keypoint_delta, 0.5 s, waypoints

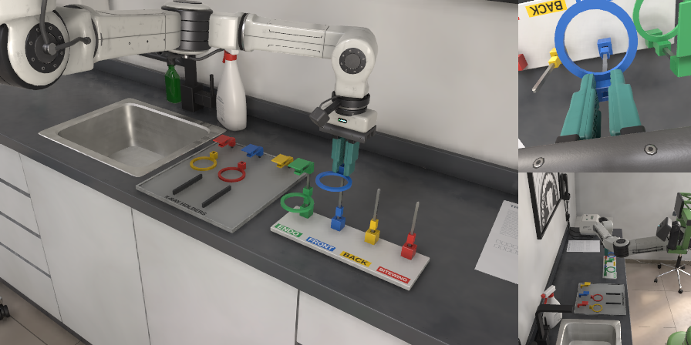R 171 484 875, 0 100 0, -81 0 59, 14. Base. Camera 647, 0 50 87, 100 -1 0

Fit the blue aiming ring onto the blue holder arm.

R500534499488501510511501493 B500500500
